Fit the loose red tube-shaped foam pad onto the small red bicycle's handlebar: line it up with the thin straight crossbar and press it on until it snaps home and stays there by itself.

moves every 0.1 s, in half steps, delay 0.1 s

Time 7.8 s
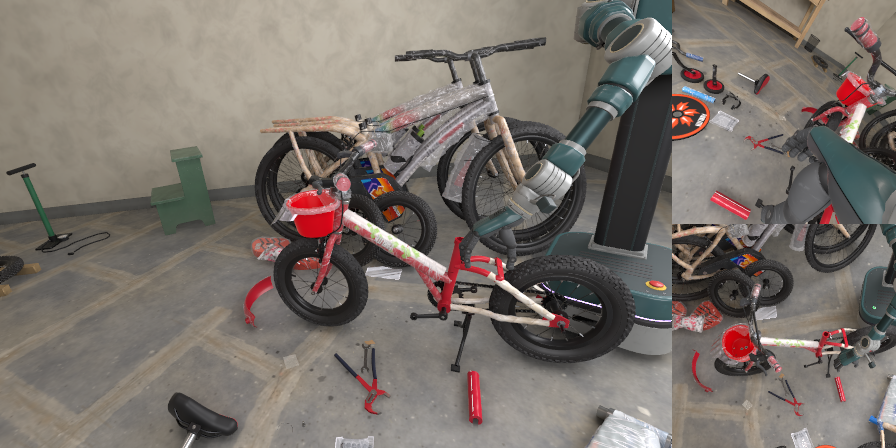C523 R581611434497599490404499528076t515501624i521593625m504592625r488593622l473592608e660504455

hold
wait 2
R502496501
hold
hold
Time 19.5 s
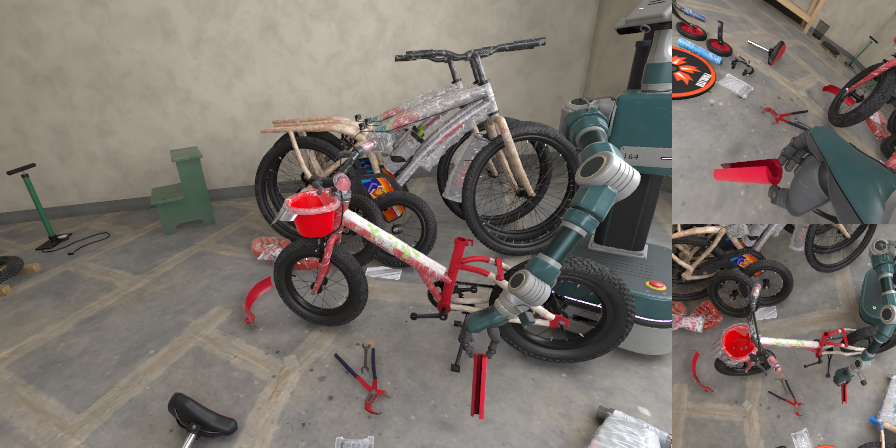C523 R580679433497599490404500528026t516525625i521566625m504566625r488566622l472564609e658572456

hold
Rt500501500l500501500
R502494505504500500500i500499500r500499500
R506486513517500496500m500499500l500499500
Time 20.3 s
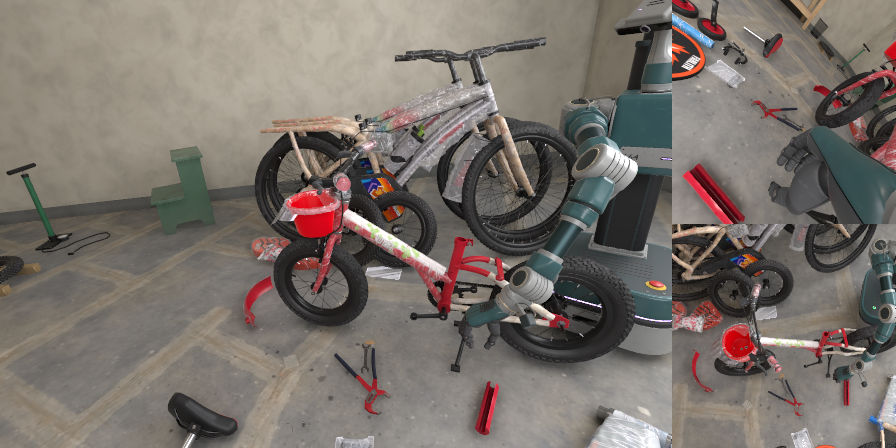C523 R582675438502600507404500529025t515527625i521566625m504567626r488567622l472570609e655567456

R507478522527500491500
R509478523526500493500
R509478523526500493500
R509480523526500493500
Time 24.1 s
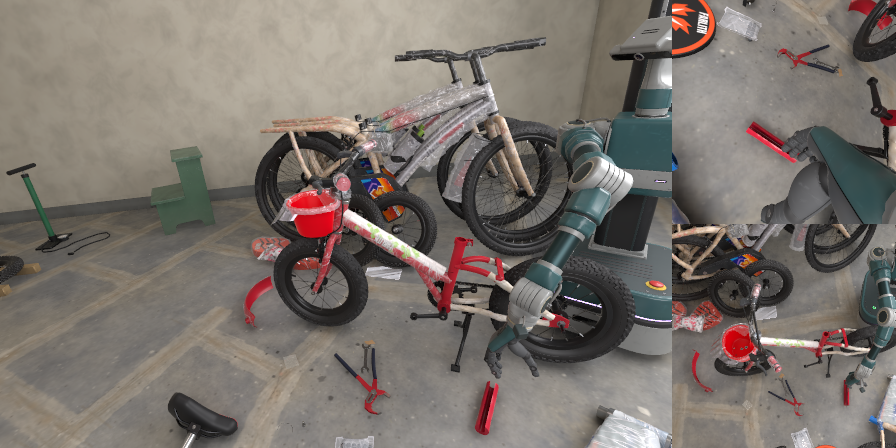C523 R599687421535590473423544547076t515501625i521592625m504593626r488593622l472593608e653574455

R500544500e500548500
R500542500e500548500
R502544501e500548500
R500544500e499548502
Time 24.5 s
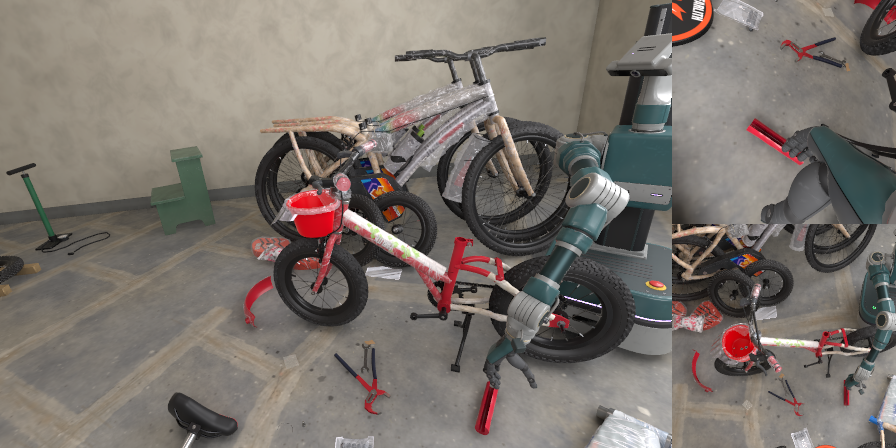C523 R599697421535590473423544547076t515501625i521592625m504593626r488593622l472593608e653584455

R500540500e499544502
R500536500e500540500
R502530501e501534498
R502520501e503524499
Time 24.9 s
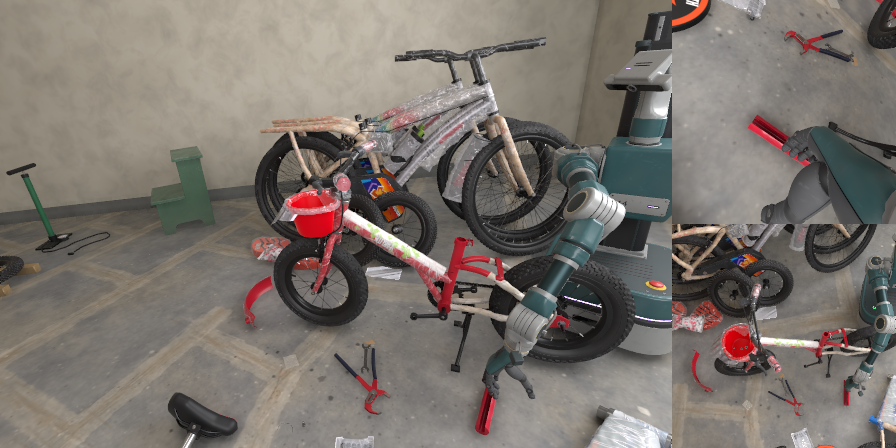C523 R599706421535590473423544547076t515501625i521592625m504593626r488593622l472593608e653593455

R500506500
hold
hold
hold
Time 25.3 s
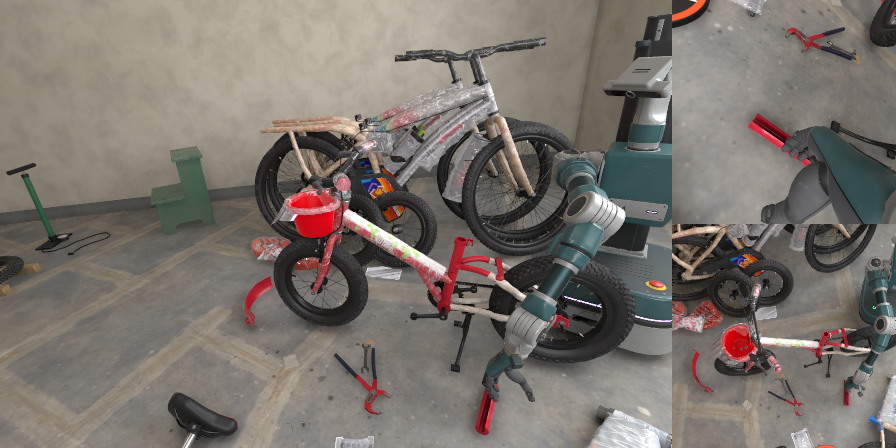C523 R599707421535590473423544547076t515501625i521592625m504593626r488593622l472593608e654596455

hold
R497512501499500502500
R497524503
R499524504
R497518503
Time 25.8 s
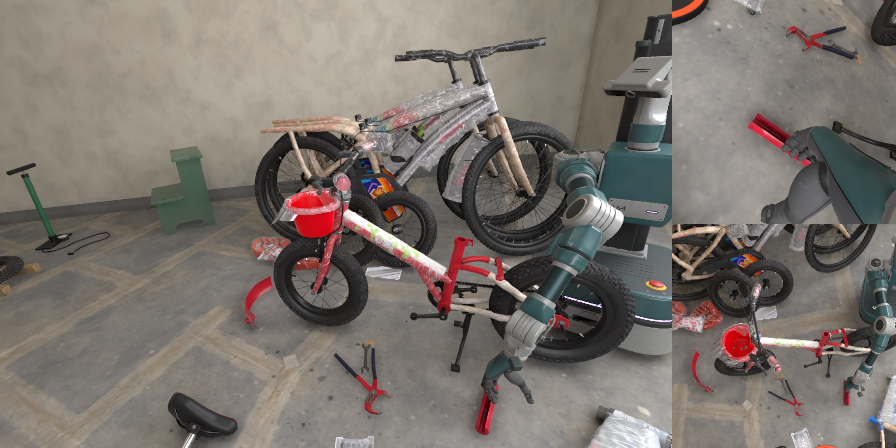C523 R599710421534590473423543546076t515501625i521592625m504593626r488593622l472593608e653598455

R493508508501500503500
R488500515502498505500e493502502
R485498518502500505500e490498503
R482498519502500505500e490500503
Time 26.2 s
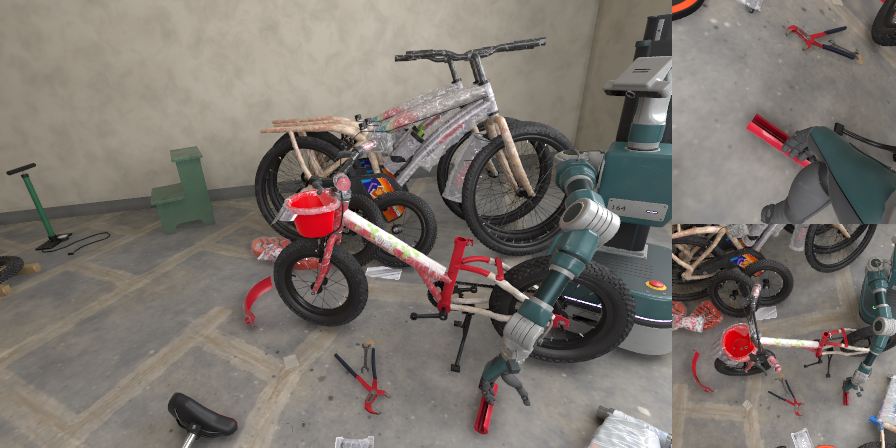C523 R596712423532591474421541546075t515501625i521591626m504591626r488593622l472593608e652600456

R484500520504500506500e492500503
R482502519504500506500i500502500m500502500
R480502518504500506500
R483502517504500506500
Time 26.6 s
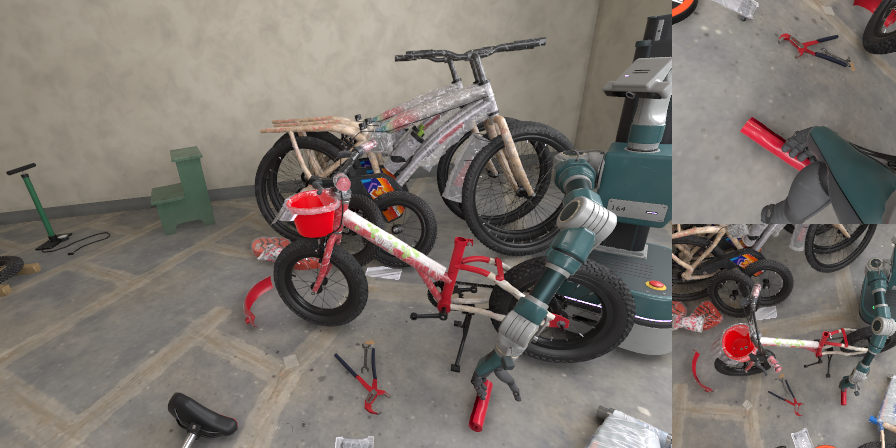C523 R592712427528593477420536547076t515501625i521592626m504592625r488593622l472593608e650600456

R491502512m500502500
hold
hold
Rm499501500
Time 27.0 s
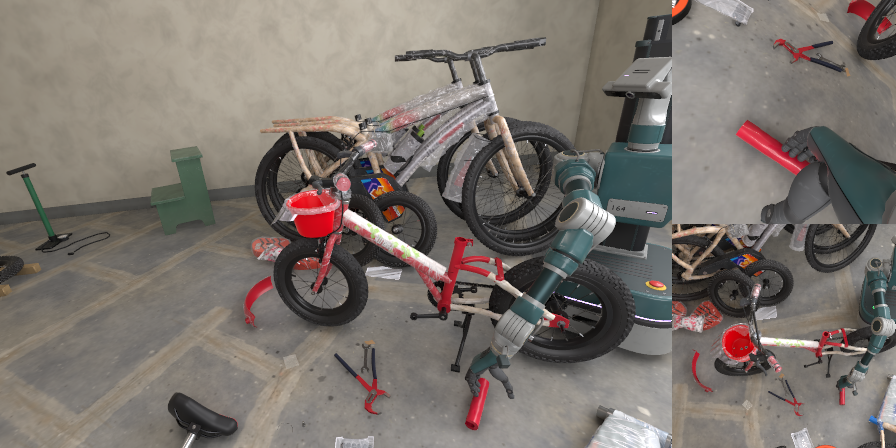C523 R590712429527594478419534548076t515501625i521593626m504592625r488593622l472593608e650600456

hold
R505494498
R509490493
R518494487
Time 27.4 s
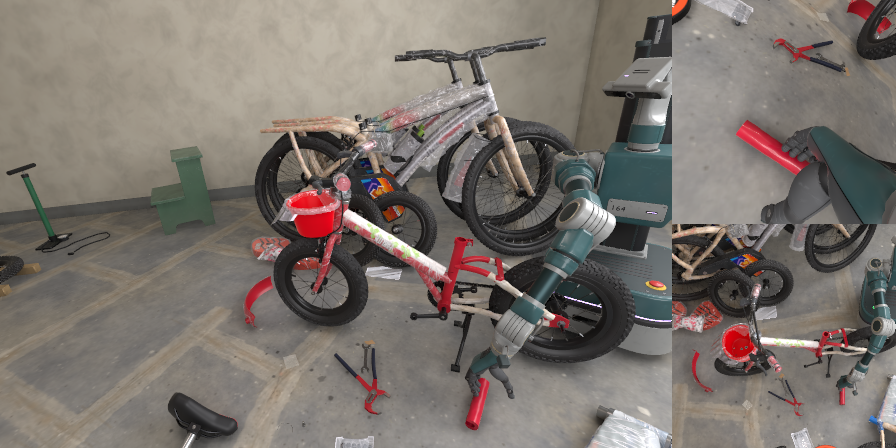C523 R591712429527594478419534548077t515501625i521593626m504593625r488593622l472593608e651600456

R525502486m500499500e512498496
R519508490
R503510497499500502500
R489508506502500505500i500499500
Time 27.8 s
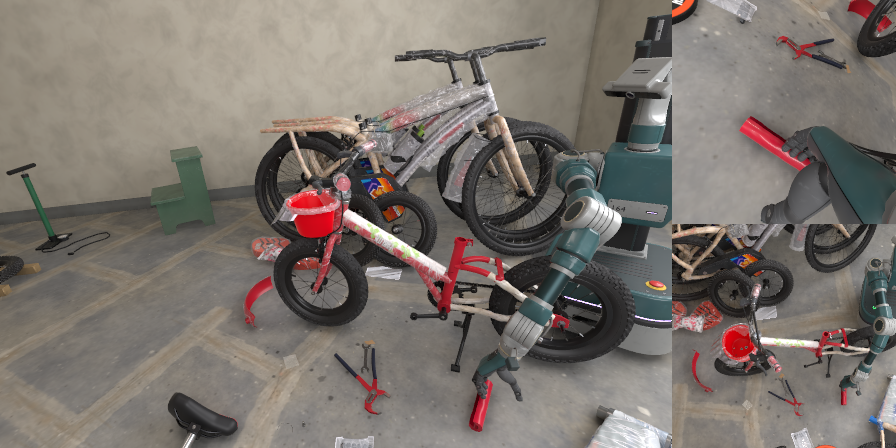C523 R594712427526594478419534548076t515501625i521593626m504593625r488593622l472593608e653599455

R481508512505500508500e495512507
R476506517506500511500m501502500e492514505
R474506518506500511500i500501500e493514506
R474506518506500513500e494518504
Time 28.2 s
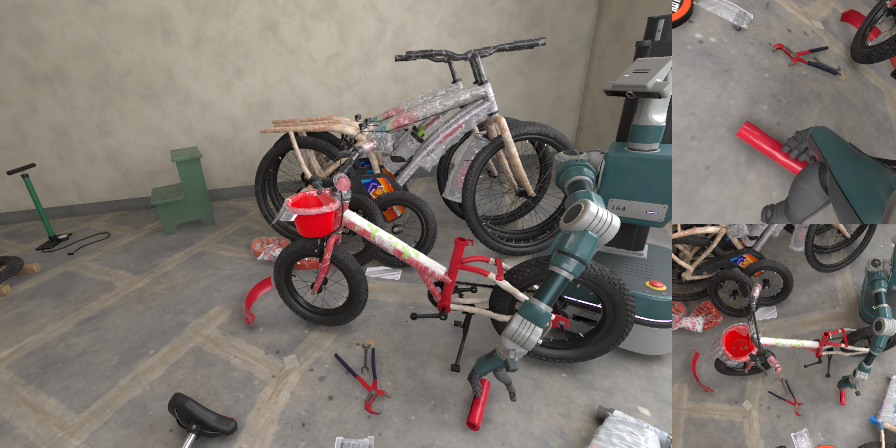C523 R590713429521596481417527549075t515501625i521592626m504591625r488593622l472593608e653601456

R472506517508500514500m500502501e493520506
R475506514508500512500m499500500e493522508
R478506513506500511500m500499500e493518508
R486496510e494502504
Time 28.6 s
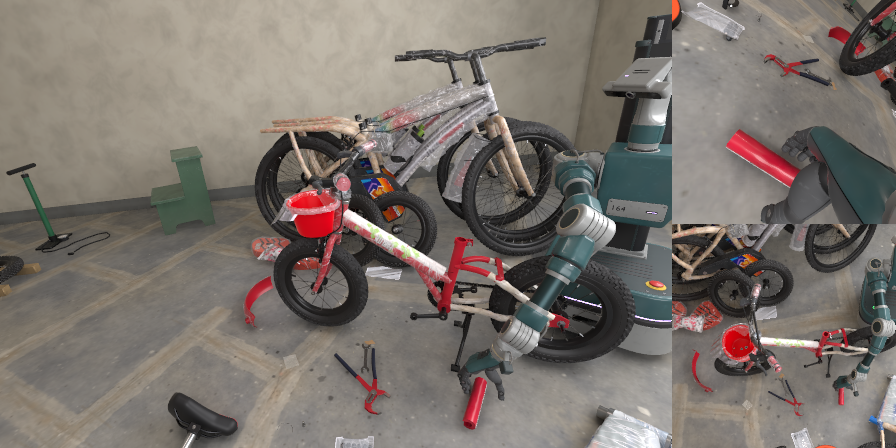C523 R584715433512598487415517550077t515501625i521592626m504593626r488593622l472593608e651605457

R494486504500500504500e498488499
R486484503495498513500e508490495
R474492507489496524500e520504493
R469496509487496529500e526518493
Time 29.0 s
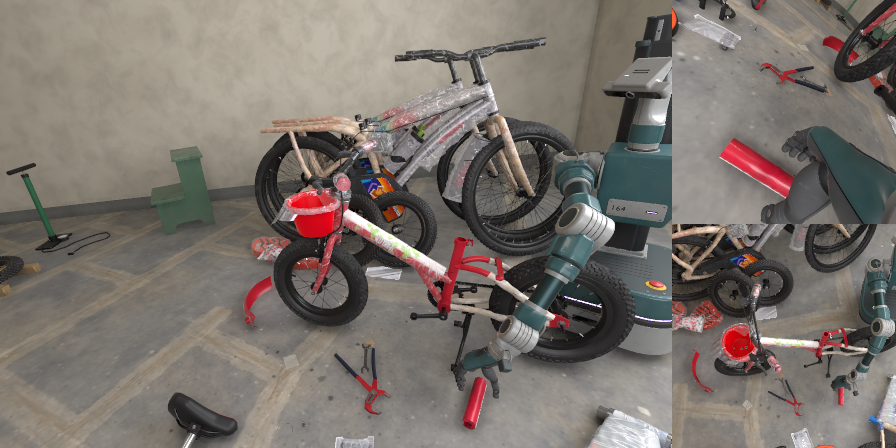C523 R581713434505599487414511550076t515501625i521592626m504592625r488593622l472593608e651604457

R474496507487496527500e533526493
R483496504492498516500
hold
R500498500499500502500
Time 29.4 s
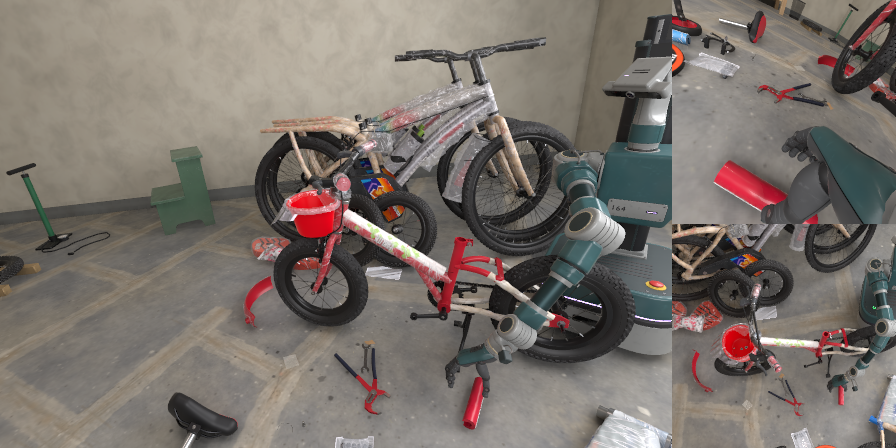C523 R575713435489597479412500547076t515501625i521592626m504592625r488593622l472593608e657607455

R502500501
hold
hold
hold
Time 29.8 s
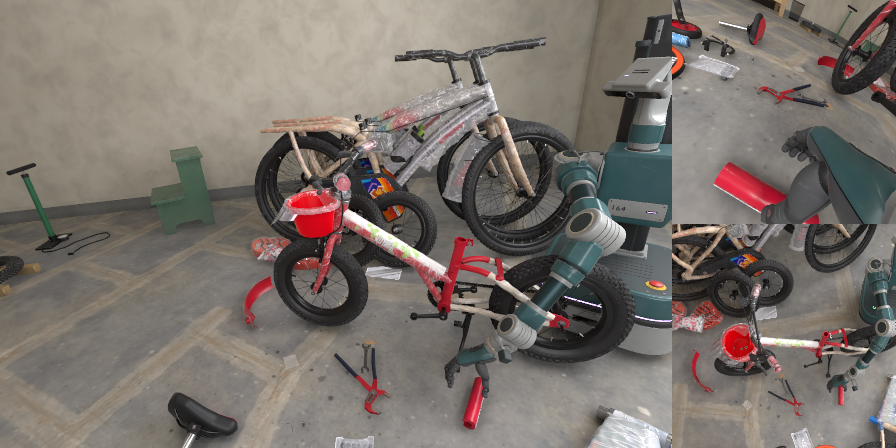C523 R575713435488597478412500547076t515501625i521592626m504592625r488593622l472593608e657608455

R504514517500504500500
R508528529500510500500e500520506
R506528524e493520508
R498520510e488516510
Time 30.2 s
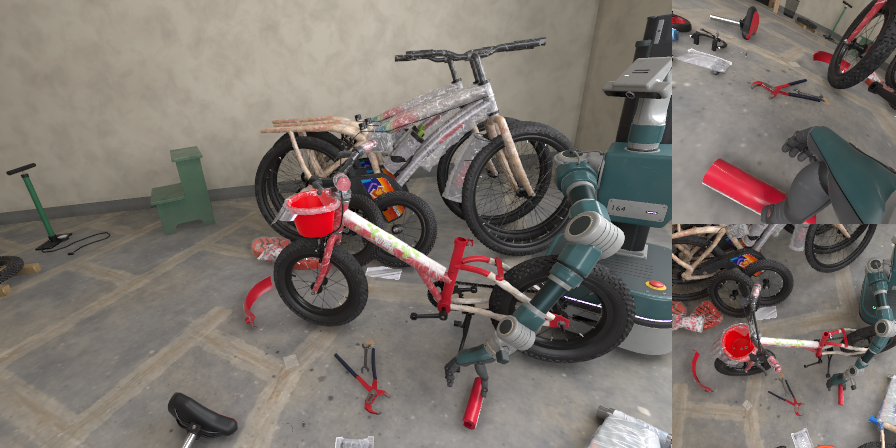C523 R576717439488597479414500551076t515501625i521592626m504592625r488593622l472593608e657610456

R492508505e484508509
R486500510t500502500e485502507
R483496511e483500506
R483494511t500503500e483498506
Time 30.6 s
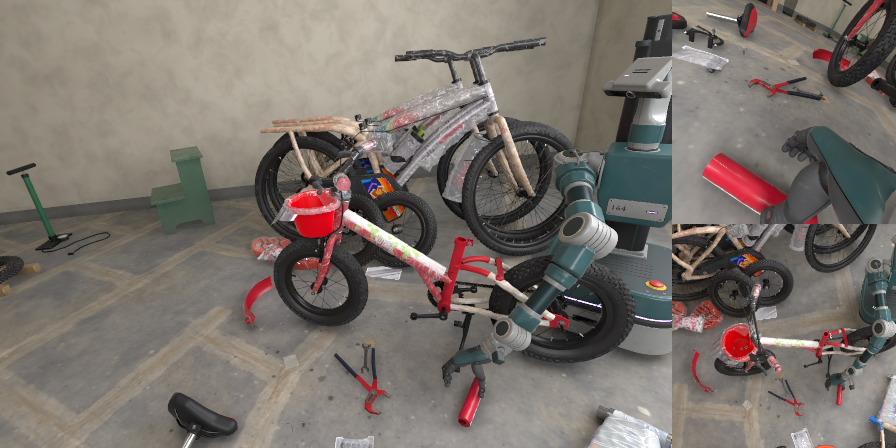C523 R573719441488597479414500551077t515501624i521592626m504592625r488593622l472593608e653611457

R481492510e480496507
R483496511e482498508
R483496511e482500508
R483496511e482502508
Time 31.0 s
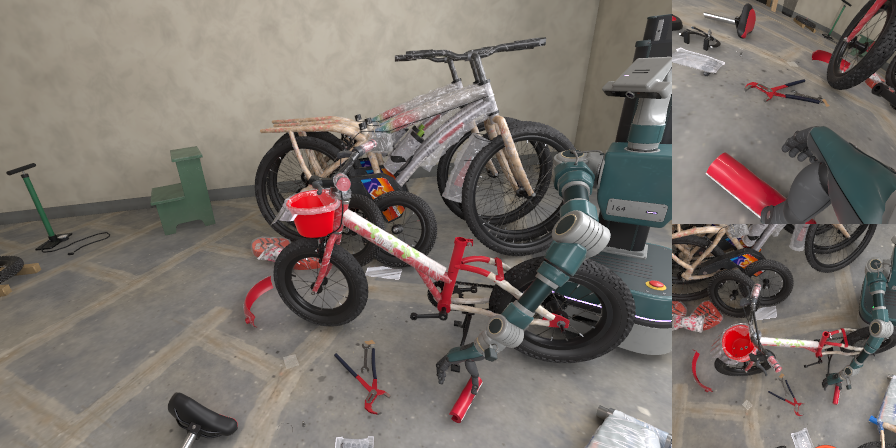C523 R570717443488597479414500551077t515500624i521592626m504592625r488593622l472593608e650610458

R481498510e479502511
R481500510e481504512
Re486504508
Rt501503501
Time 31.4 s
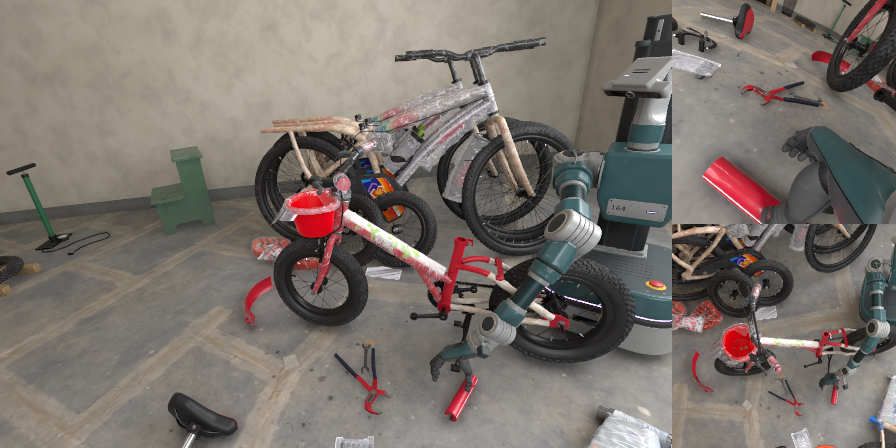C523 R566717445488597479414500551077t515500624i521592626m504592625r488593622l472593608e646609460

R499500502
hold
Rt500503500
hold
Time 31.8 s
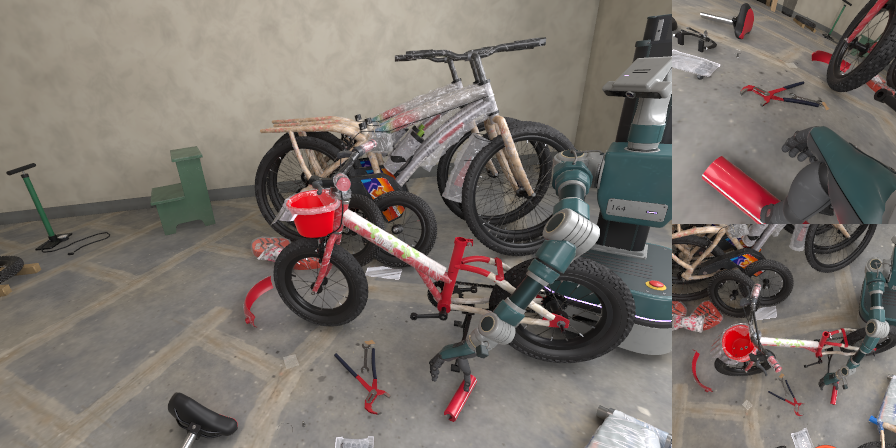C523 R566717445488597479414500551076t515501625i521592626m504592625r488593622l472593608e646609461

R501498498
R500492496
R496488494
R486490497t500499500
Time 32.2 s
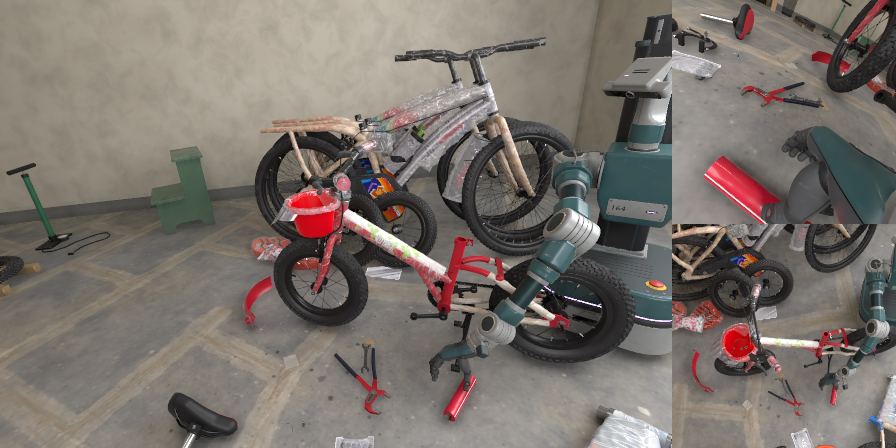C523 R566716445488597479414500551074t515503625i521592626m504592625r488593622l472593608e645608461

R483496500e478502513
R491506501t500498500e482506513
R495508502e490510509
R496506505e491510507
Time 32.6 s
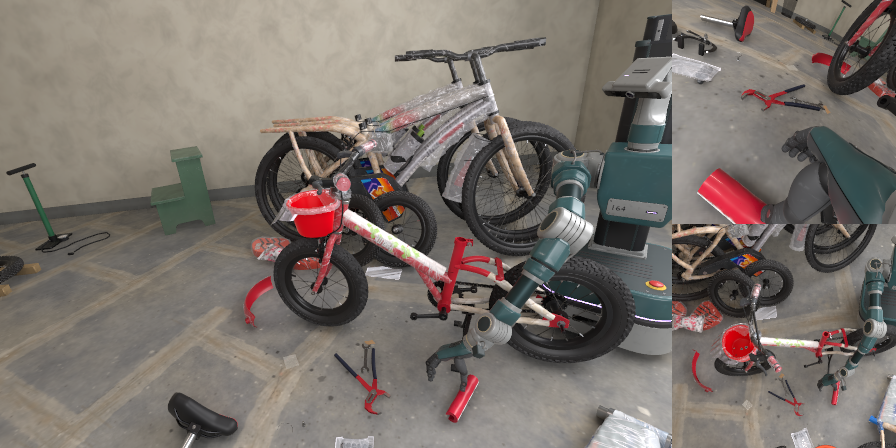C523 R563716444488597479414500551077t515500624i521592626m504592625r488593622l472593608e643608462

R492506510
R489504511t499502500
R489504511t499502500
R489502511
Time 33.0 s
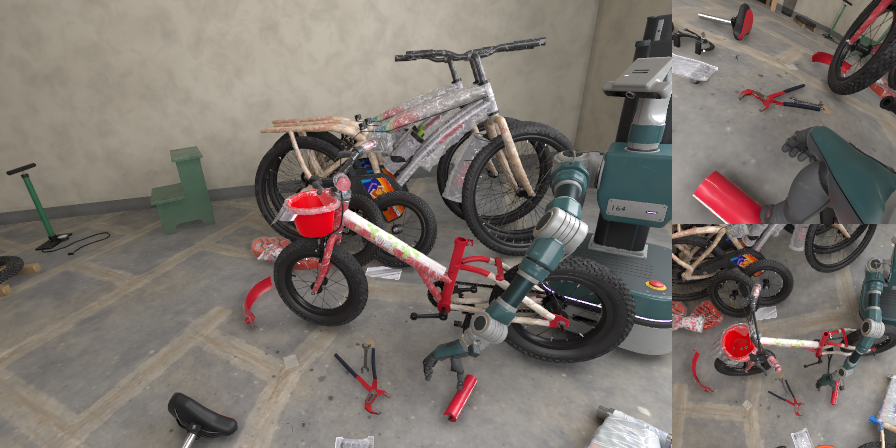C523 R561717446488597478414501551076t516501624i521592626m504592625r488593622l472593608e640609464

R489500511
R488500510t499501500
R491498507t499500500
hold
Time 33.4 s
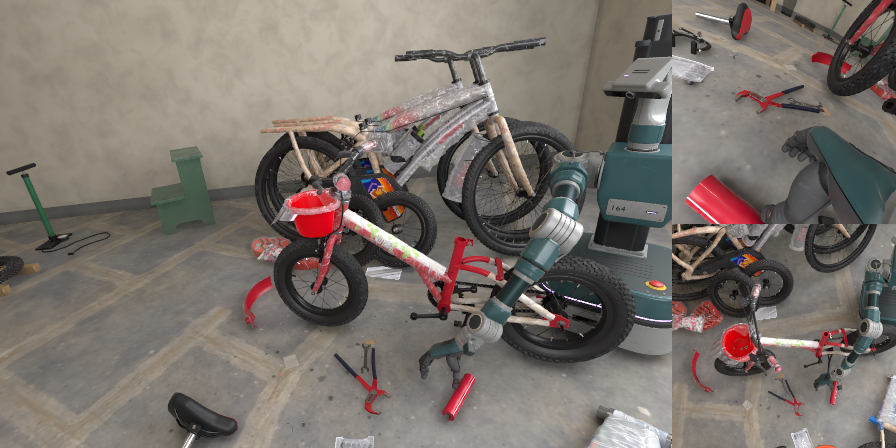C523 R558717449488597479414500551075t515502624i521592626m504592625r488593622l472593608e639610465

hold
hold
R500498500
Rt501500500
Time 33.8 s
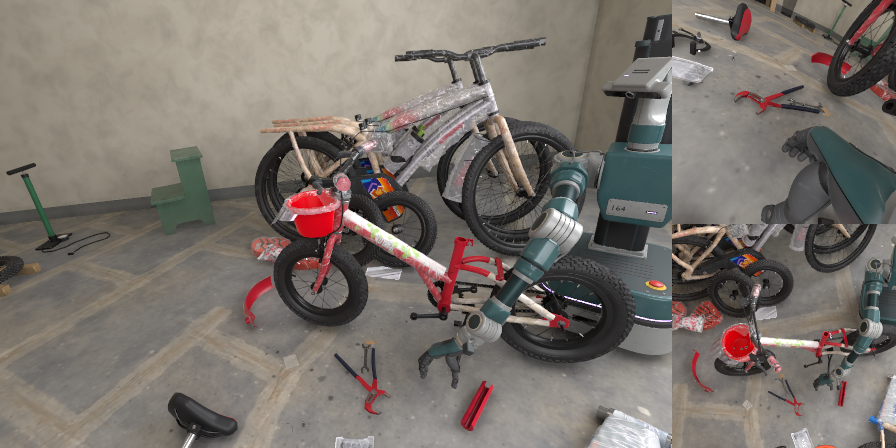C523 R558717449488597479414500551076t514502624i521592626m504592625r488593622l472593608e638610465

hold
R497498501
hold
hold
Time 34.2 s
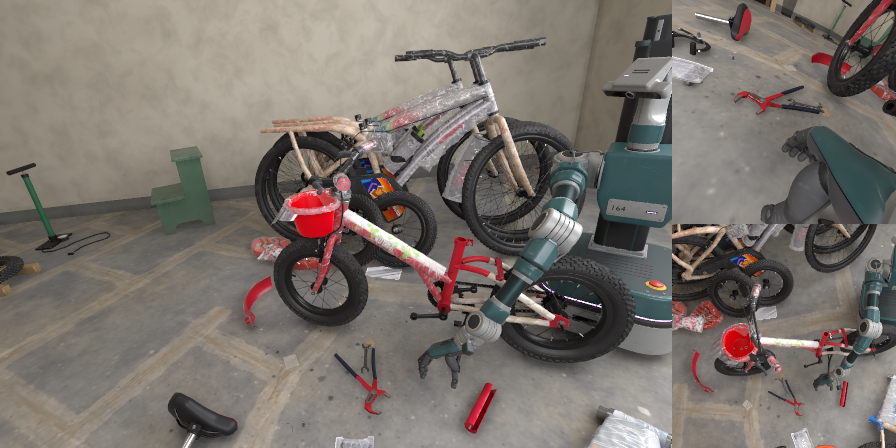C523 R558717449488597479414500551076t515502624i521592626m504592625r488593622l472593608e638610466

hold
R506482496t500505500i500497500m500496500r500496500l500496501
R512466490t500510500i500491500m500490500r500490500l500490501
R528472477497504490500t500511500i500489500m500489500r500489500l500494501
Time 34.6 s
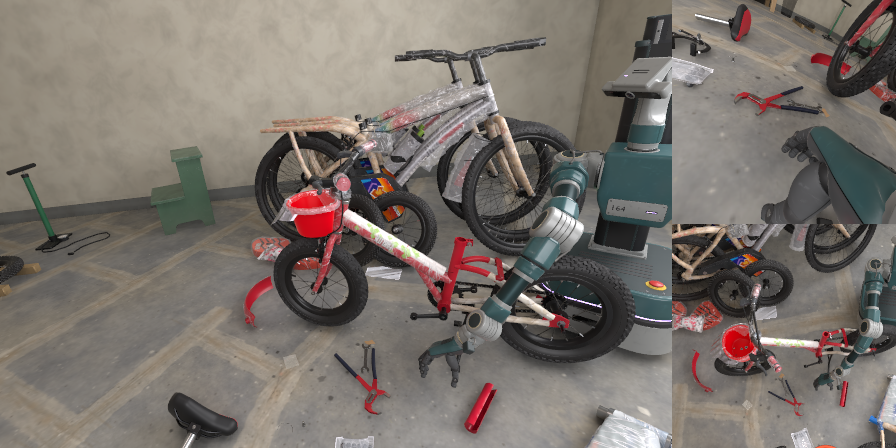C523 R559715448488597479414500551071t515504624i521590626m504590625r488590622l473589609e639609465

R544490468494508481500t500506500i500498500m500499500r500495500
R554498461493508478500t501522497i500490499m500495499r500497500l500499500
R554498459493508478500t499500500i500499500m500499500l500498500
R554498461492510476500t501515498i500489499m500492499
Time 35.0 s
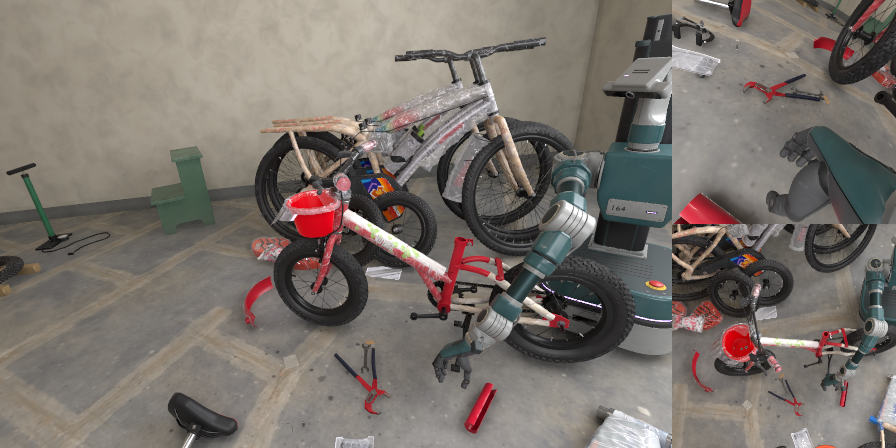C523 R569713441499597475417513555043t516522624i521579625m504582625r488582622l473584609e642603461

R552498460492510476500t499491501i500502500m500499500
R552498460491510477500
R549498461493508478500
R530498477495504485500t500496500
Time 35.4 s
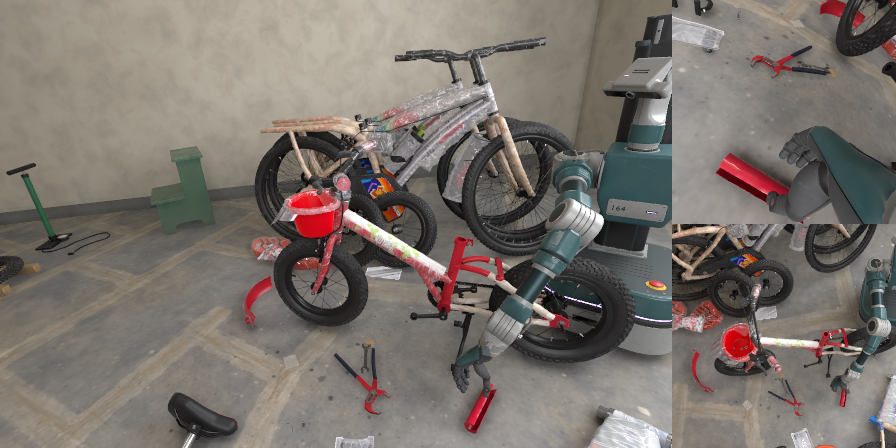C523 R582712430515594468427532560050t515515624i521580625m504580625r488581622l473583609e646601459

R511498494
hold
hold
hold
R500510500e502518501
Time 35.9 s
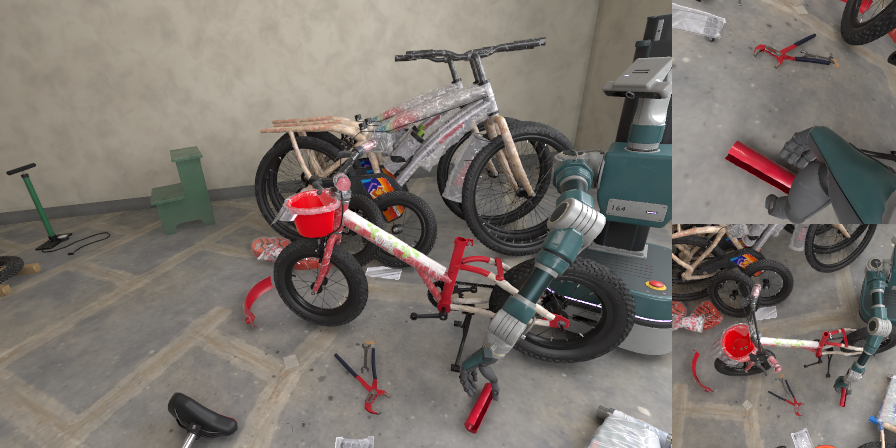C523 R583712430517593467428534560051t515513624i521580625m504580625r488581622l473583609e646601459

R500526500e502534501
R500536500e500542500
R500532500e501538498
R500522500e500526500
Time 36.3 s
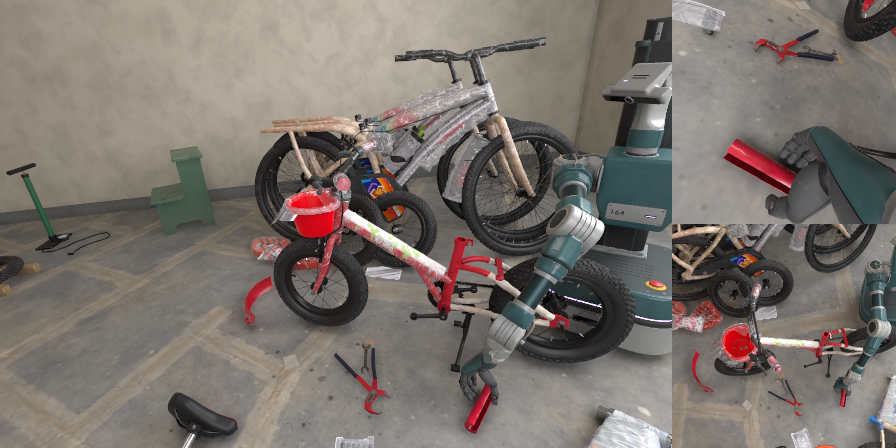C523 R583719430517593467428534560051t515513624i521580625m504580625r488581622l473583609e646608459

hold
hold
hold
hold
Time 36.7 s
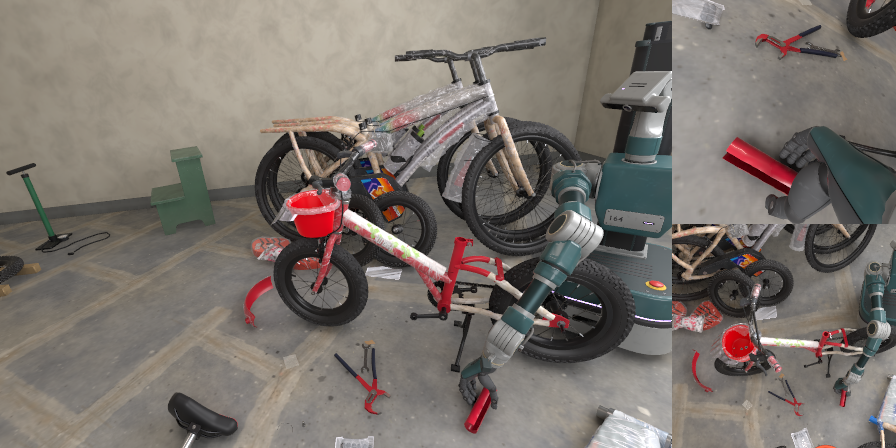C523 R583720429517593467427534560051t515513624i521580625m504580625r488581622l473583609e646609459

hold
R497502503t500505500i500496500m500496500r500496500l500496500
R494504504502498501500t500510500i500490500m500490500r500490500l500491500
R497504503t500512500i500488500m500489500r500488500l500489500
Rt500511500i500488500m500489500r500488500l500489500
